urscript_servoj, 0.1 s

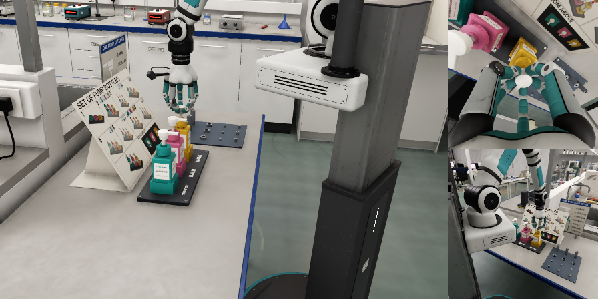R joints -23 34 119 0 26 100, 474 172 184, 1 0 -100, 22 -97 0, 24, tips 0 -19 146, 19 -6 145, 12 17 146, -12 16 145, -18 -6 145. Torso joints 869. Base. Camera -443 1093 633, 56 -71 -42, -77 -63 4
servoj([-0.3944, 0.5971, 2.0813, -0.0085, 0.4575, 1.7477])
rq_move(217)
set_thumb([0.000, -0.019, 0.146])
set_index([0.019, -0.006, 0.145])
set_middle([0.012, 0.017, 0.146])
set_ring([-0.012, 0.016, 0.145])
set_little([-0.018, -0.006, 0.145])
set_torso([0.869])
set_base([0.000, 0.000, 0.0000])

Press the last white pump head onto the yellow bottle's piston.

servoj([-0.3947, 0.5995, 2.0819, -0.0095, 0.4593, 1.7492])
rq_move(241)
set_thumb([0.000, 0.006, 0.129])
set_index([-0.015, 0.005, 0.119])
set_middle([-0.010, -0.013, 0.118])
set_ring([0.009, -0.013, 0.118])
set_little([0.015, 0.005, 0.119])
set_torso([0.868])
set_base([0.000, 0.000, -0.0001])
